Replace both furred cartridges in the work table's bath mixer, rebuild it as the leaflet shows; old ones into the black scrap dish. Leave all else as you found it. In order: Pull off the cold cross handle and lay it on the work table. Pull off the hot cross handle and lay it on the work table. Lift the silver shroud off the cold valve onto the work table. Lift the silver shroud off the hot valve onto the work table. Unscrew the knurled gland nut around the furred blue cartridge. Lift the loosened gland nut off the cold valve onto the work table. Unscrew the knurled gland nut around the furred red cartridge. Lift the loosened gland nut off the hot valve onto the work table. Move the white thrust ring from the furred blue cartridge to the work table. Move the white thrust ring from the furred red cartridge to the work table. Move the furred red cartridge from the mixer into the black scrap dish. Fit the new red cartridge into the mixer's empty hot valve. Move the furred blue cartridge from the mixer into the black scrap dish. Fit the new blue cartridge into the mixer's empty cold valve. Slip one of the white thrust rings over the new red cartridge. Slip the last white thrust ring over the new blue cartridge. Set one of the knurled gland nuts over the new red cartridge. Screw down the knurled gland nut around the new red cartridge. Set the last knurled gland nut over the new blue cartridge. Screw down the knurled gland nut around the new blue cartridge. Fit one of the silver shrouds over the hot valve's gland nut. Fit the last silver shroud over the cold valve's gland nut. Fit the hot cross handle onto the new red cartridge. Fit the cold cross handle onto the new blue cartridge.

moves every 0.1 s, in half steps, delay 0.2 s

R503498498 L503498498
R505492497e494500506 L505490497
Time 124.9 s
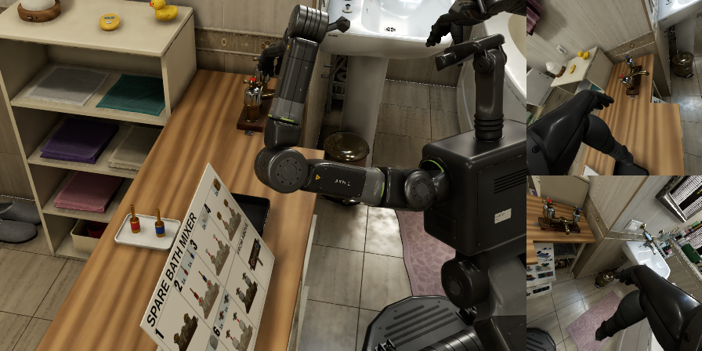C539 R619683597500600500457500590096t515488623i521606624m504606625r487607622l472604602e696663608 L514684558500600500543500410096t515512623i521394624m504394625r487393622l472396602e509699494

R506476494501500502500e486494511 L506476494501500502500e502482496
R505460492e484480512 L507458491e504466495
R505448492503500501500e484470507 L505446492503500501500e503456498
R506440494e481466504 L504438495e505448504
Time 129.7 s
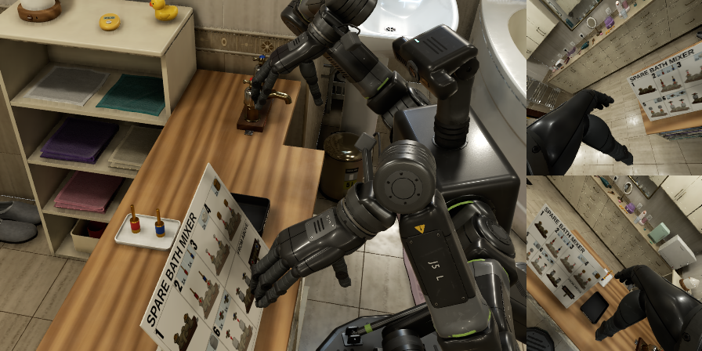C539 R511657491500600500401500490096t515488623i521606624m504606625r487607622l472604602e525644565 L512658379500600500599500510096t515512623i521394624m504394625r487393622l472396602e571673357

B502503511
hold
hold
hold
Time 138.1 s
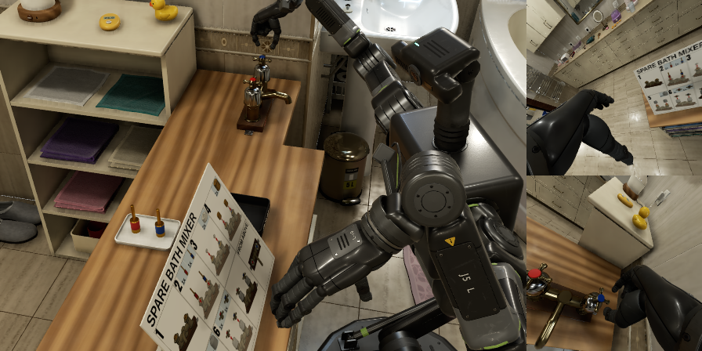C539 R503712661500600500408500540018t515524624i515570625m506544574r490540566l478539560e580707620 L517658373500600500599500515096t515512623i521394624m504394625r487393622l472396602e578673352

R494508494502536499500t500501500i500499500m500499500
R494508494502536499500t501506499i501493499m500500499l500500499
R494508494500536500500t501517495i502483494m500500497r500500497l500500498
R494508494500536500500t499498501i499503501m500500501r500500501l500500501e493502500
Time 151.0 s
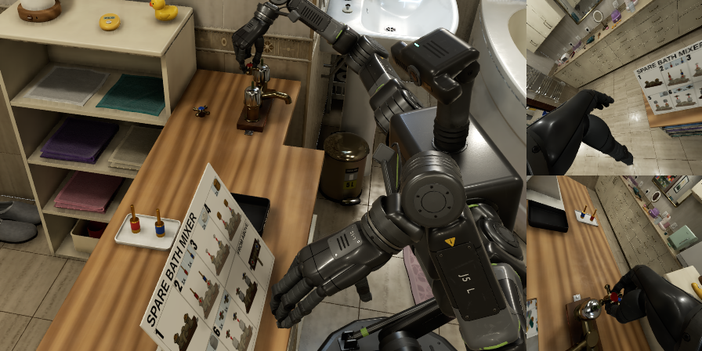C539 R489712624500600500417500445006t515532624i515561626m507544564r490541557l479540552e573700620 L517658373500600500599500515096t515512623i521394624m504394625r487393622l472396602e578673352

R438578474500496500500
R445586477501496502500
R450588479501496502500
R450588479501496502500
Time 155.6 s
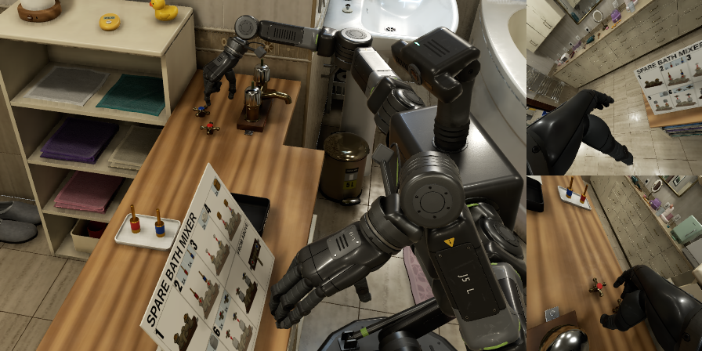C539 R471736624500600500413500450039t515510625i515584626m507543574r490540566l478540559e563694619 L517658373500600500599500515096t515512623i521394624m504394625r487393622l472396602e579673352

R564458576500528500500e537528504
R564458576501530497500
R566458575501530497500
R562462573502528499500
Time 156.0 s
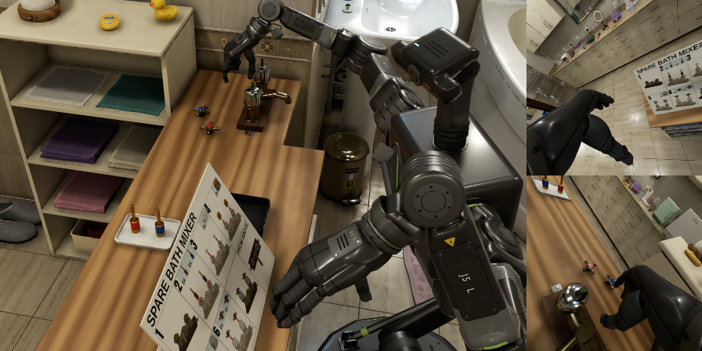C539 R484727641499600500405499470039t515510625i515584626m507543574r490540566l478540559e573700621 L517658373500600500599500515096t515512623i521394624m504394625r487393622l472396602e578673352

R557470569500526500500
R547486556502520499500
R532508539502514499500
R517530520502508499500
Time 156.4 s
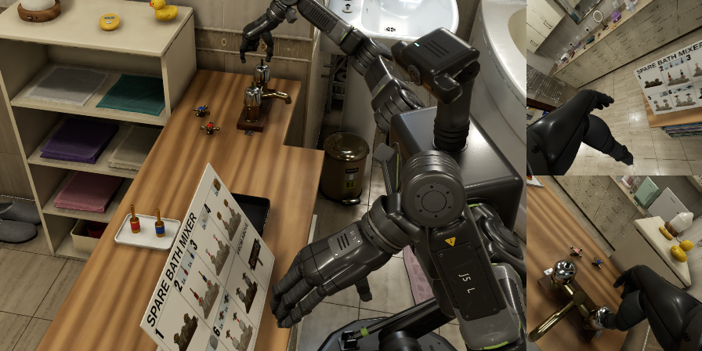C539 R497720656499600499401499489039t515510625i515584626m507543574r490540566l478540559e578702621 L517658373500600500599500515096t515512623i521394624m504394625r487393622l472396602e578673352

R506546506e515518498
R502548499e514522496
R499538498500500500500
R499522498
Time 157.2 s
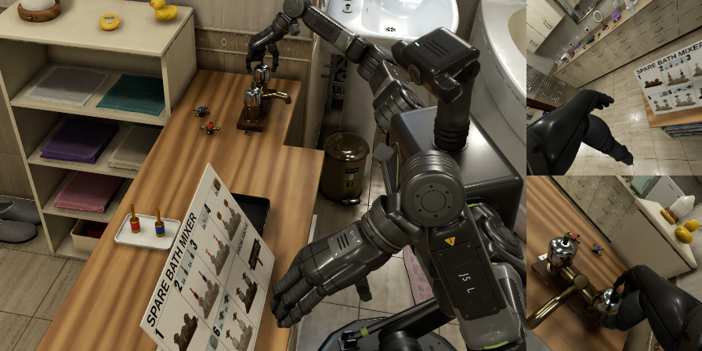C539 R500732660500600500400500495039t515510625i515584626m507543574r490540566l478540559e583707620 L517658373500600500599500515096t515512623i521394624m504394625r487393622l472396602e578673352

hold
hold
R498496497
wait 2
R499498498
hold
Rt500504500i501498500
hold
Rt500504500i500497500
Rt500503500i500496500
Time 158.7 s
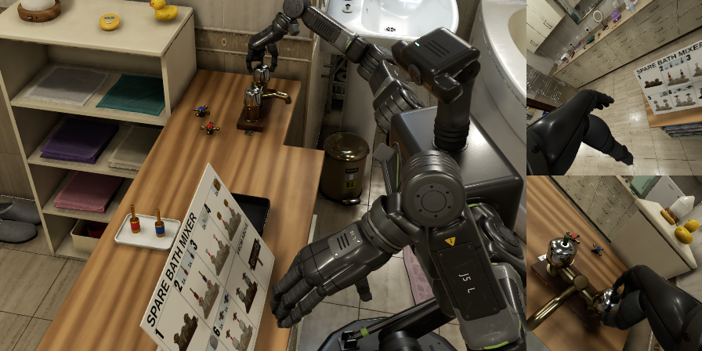C539 R500732660500600500400500495033t515513625i515579626m507543574r490540566l478540559e582707620 L517658373500600500599500515096t515512623i521394624m504394625r487393622l472396602e578673352

Ri500493500
Rt500503500i500495499
Rt500510499i501490498m500500499r500500498l501500499
Rt501516498i502485496m500500497r500500497l501500497
R502492499t501517498i502484496
R502482499t501518498i502482496m500500497r500500497l500500498
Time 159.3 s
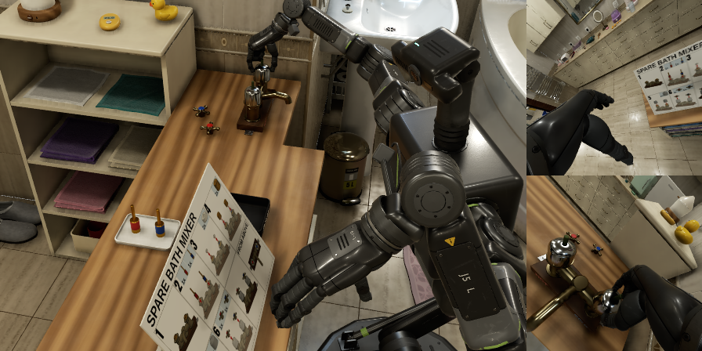C539 R500732660500600500400500494031t515512625i515572626m507543573r490540566l479540559e582707620 L517658373500600500599500515096t515512623i521394624m504394625r487393622l472396602e578673352

R499466498m500500497r500500497l500500498
R501454497m500500497r500500497l500501498
R501434497m500500497r500500497l501501498
R501414497
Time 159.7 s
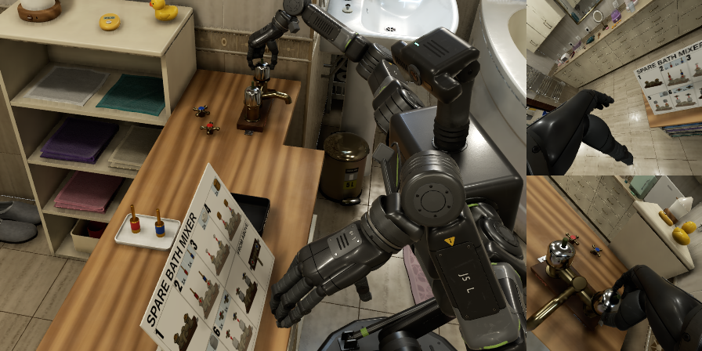C539 R500729660500600500400500495029t515514625i515572626m507543569r490540562l479540556e582706620 L517658374500600500599500515096t515512623i521394624m504394625r487393622l472396602e578673352

R498408497m500500497r500501497l500501498
R493420497
R483452494
R464488491502502499500m500501498r499501499l500501498
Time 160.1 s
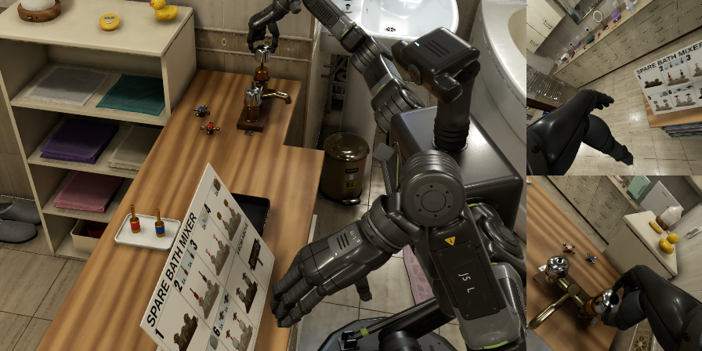C539 R500713660500600500400500495029t515514625i515572626m507543566r491540559l479541553e576700621 L517658374500600500599500515096t515512623i521394624m504394625r487393622l472396602e578673352

R449524488500504500500
R436552487500506500500
R434572486500506500500t501517497m500501499r500502499
R434584486501504502500
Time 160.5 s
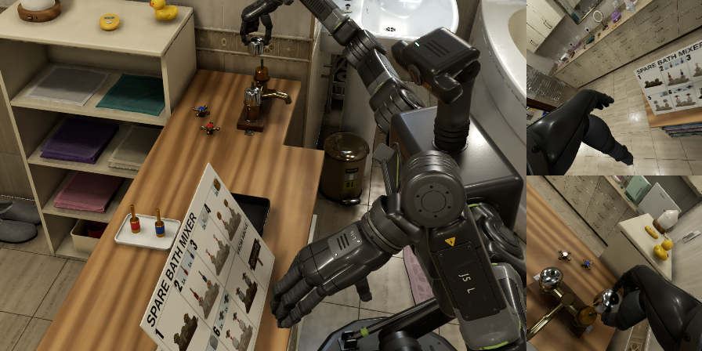C539 R493710659500600500400500496030t515514625i515572626m507544563r490541557l478542551e571696620 L517658373500600500599500515096t515512623i521394624m504394625r487393622l472396602e578673352

R436588487501504502500
R438590486501506502500
R441586486501506502500
R444582489
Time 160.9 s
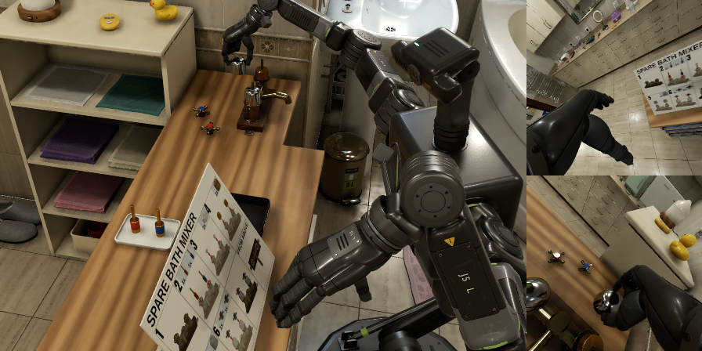C539 R479727656501600500400501499030t515513624i515572626m507545562r490543556l478542550e567695620 L517658373500600500599500515096t515512623i521394624m504394625r487393622l472396602e578673352

R455574492501504502500 L501500497
R473562493
R489546497
R496530498
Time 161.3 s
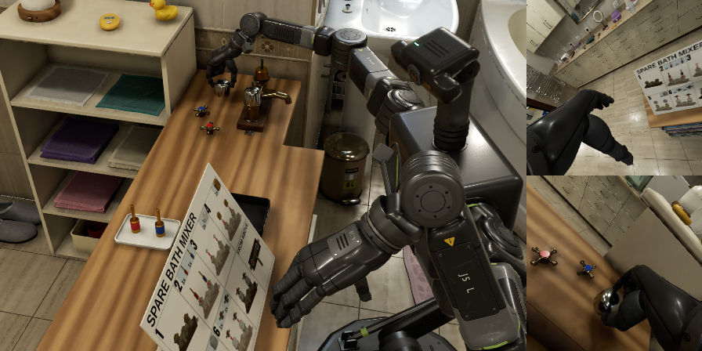C539 R468745654501600500400501502030t515513624i515572626m507545562r490543556l478542550e559694618 L517658373500600500599500515096t515512623i521394624m504394625r487393622l472396602e578673352

R502514499
R502502499
hold
hold
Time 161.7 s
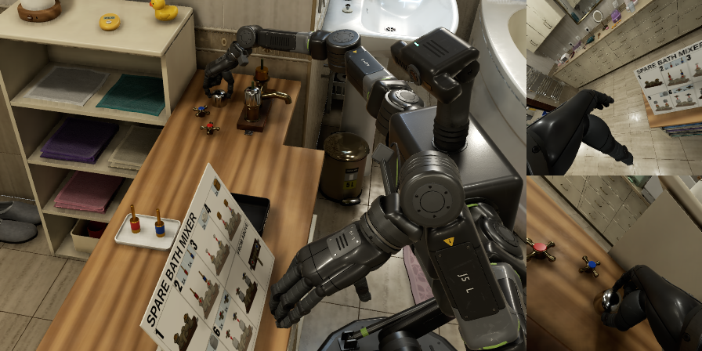C539 R466753653500600500400500503030t515513624i515572626m507545562r490543556l478542550e557694617 L517658373500600500599500515096t515512623i521394624m504394625r487393622l472396602e578673352

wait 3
R502496496
hold
R502496499
hold
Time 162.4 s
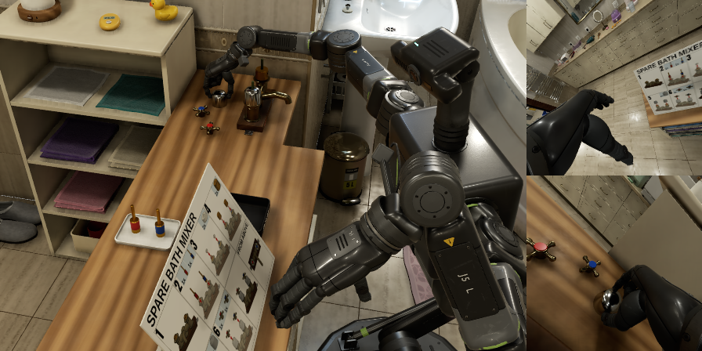C539 R466753653500600500400500503030t515513624i515572626m507545562r490543556l478542550e557694618 L517658373500600500599500515096t515512623i521394624m504394625r487393622l472396602e578673352

Rt500513498i501487497
Rt500504500i500495500
Rt500499500i500501500
Rt500499500
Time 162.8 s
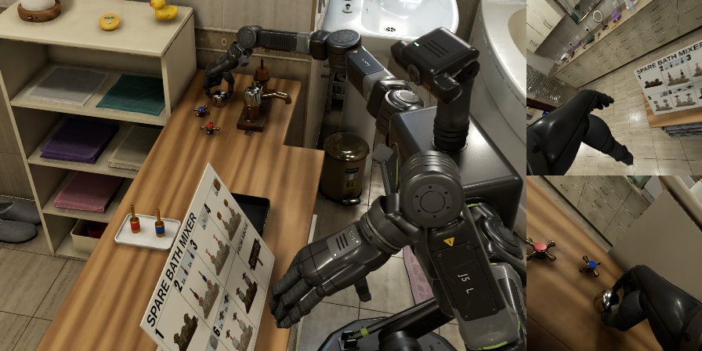C539 R466753653500600500400500503031t515513624i515572626m507545562r490543556l478542550e557694618 L517658373500600500599500515096t515512623i521394624m504394625r487393622l472396602e578673352

Rt500499500i500502500
Rt500498500i500502500
Rt500495500i500507500m500499502r500499501l500499501
Rt500494500i500510500m500499506r500499502l501497503
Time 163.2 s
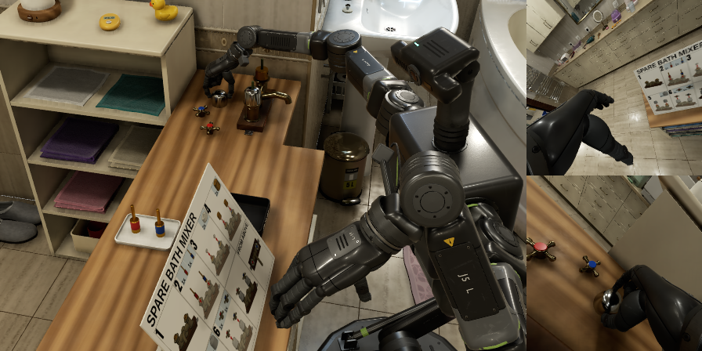C539 R466753653500600500400500503034t515511624i515574626m507545562r490543556l478542550e557694618 L517658373500600500599500515096t515512623i521394624m504394625r487393622l472396602e578673352

Rt500498500i500507499r500498506l500499504
Rt500502500m500500506r500499504l501498504
Rt500504500m499500506r500499507l500499505
hold
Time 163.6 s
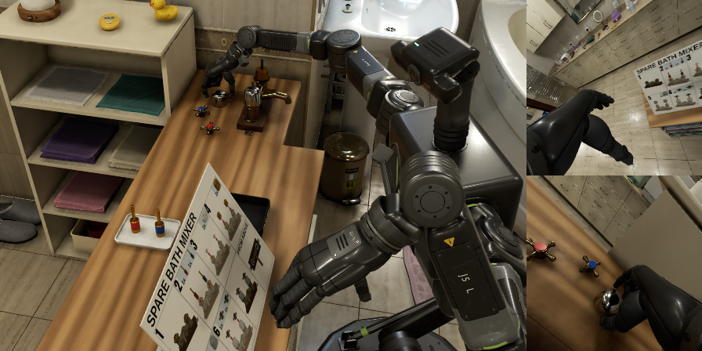C539 R466753653500600500400500503043t515506624i515583625m507544568r490541560l478540554e557694618 L517658373500600500599500515096t515512623i521394624m504394625r487393622l472396602e578673352

R501496497m500500503r500499503l500500503
R501486497r500500501
R502470499
R502446499
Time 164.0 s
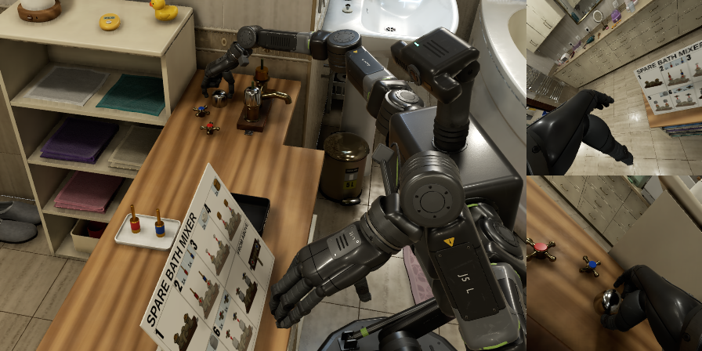C539 R466753653500600500400500503039t515510624i515584625m506544574r490540565l478539559e557694618 L517658373500600500599500515096t515512623i521394624m504394625r487393622l472396602e578673352

R506428494
R520426479500498500500
R536434462
R552442446500496500500
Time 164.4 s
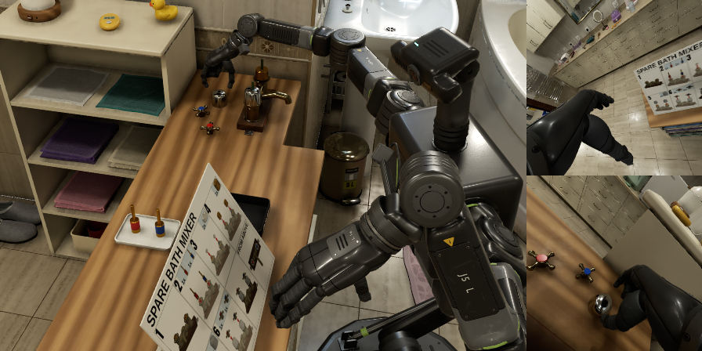C539 R467741653500600500400500503039t515510624i515584625m506544574r490540566l478539559e559693618 L516658373500600500599500515096t515512623i521394624m504394625r487393622l472396602e578673352

R562444435499494498500
R568446430499492498500
R567448428e563526500
R562452433497494499500e553526499
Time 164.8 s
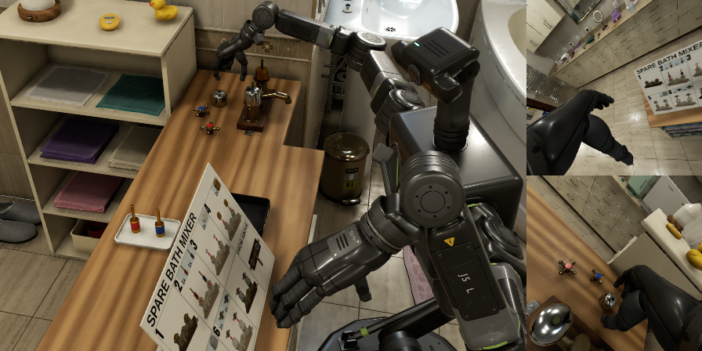C539 R478729641500600501400500500039t515510624i515584625m506544574r490540566l478539559e572697621 L517658373500600500599500515096t515512623i521394624m504394625r487393622l472396602e578673352

R554464442497494499500e540524497
R541490455499494498500
R526514469
R513538483
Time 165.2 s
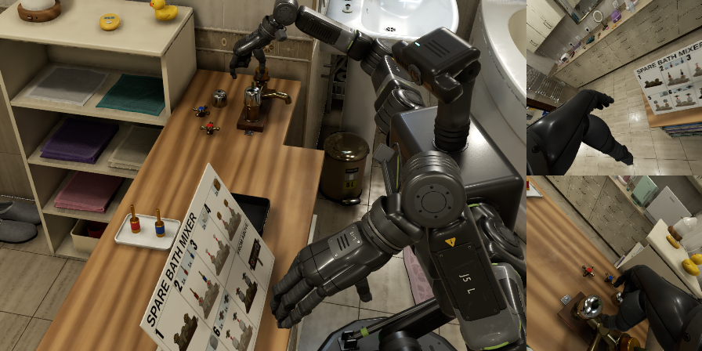C539 R490721629499600501400499496039t515510624i515584625m506544574r490540566l478539559e584702621 L517658373500600500599500515096t515512623i521394624m504394625r487393622l472396602e578673352

R505548492
R502544499
R499532498
R499516498
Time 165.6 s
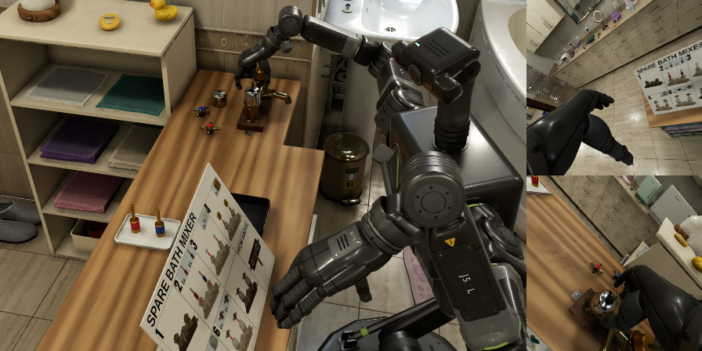C539 R493729626500600500400500495039t515510624i515584625m506544574r490540566l478539559e590704620 L517658373500600500599500515096t515512623i521394624m504394625r487393622l472396602e578673352

hold
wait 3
R498500501
hold
hold
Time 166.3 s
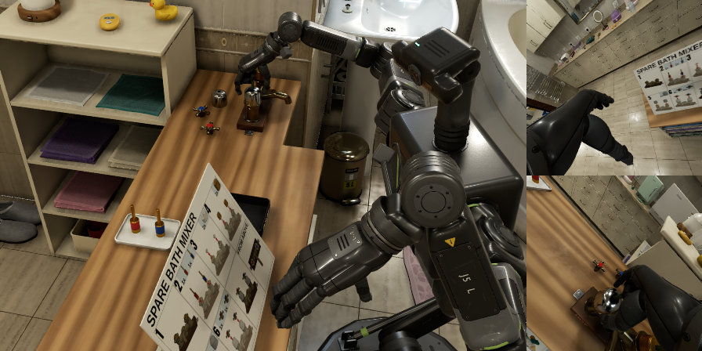C539 R493732626500600500400500495039t515510624i515584625m506544574r490540566l478539559e591704620 L517658373500600500599500515096t515512623i521394624m504394625r487393622l472396602e578673352

hold
Rt500504500i500494500
hold
Rt500504500i500495500
Rt500504500i500495500
Rt500499500i500495500
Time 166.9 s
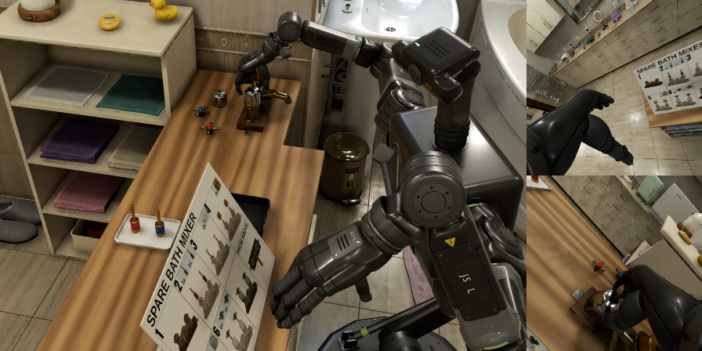C539 R493732626500600500400500495034t515512624i515579625m506544574r490540566l478539559e591704620 L517658373500600500599500515096t515512623i521394624m504394625r487393622l472396602e578673352

Ri500495500
Rt501504500i501497500
Rt501513499i501493499m500500498r500500498l500500499
Rt501519498i501488498m500500497r500500497l501500497
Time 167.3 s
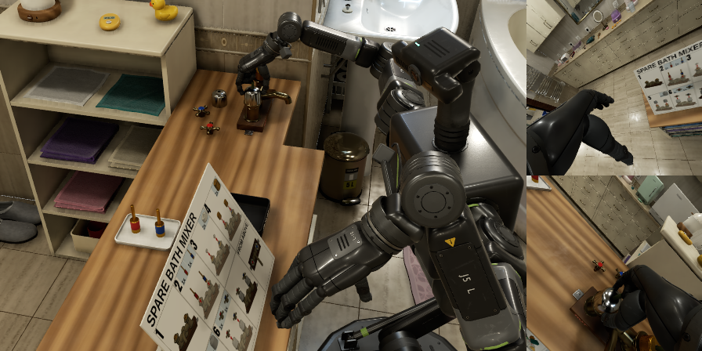C539 R493732626500600500400500495032t515512624i515575625m506544574r490540566l478539559e591704620 L517658373500600500599500515096t515512623i521394624m504394625r487393622l472396602e578673352

Ri502486497m500500497r500500497
R500492500t501517497i502484497m500500497r500500497l501501497
R499482498m500500497r500500497
R499468498m500500497r500500497l500500498
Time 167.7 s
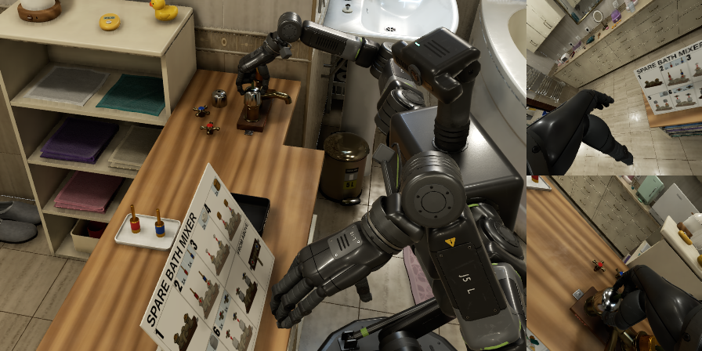C539 R493732626500600500400500495029t515516625i515575625m507544571r490540563l479539557e591704620 L517658373500600500599500515096t515512623i521394624m504394625r487393622l472396602e578673352

R499452498m500500497r500500497l500500498
R499432498
R499410498m500500497r500501497l500501498e465488504
R500410496e460490503
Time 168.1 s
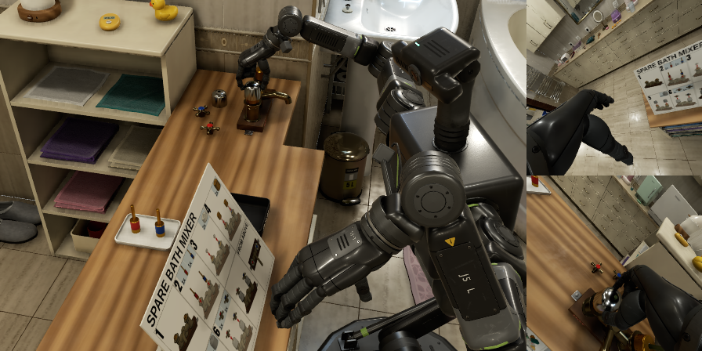C539 R493727626500600500400500495029t515516624i515575625m507544567r490540559l479540554e589703620 L517658373500600500599500515096t515512623i521394624m504394625r487393622l472396602e578673352

R498424489m500500497
R496458477500502500500m500501498r499501499l500501499
R491496457
R488532440500504500500
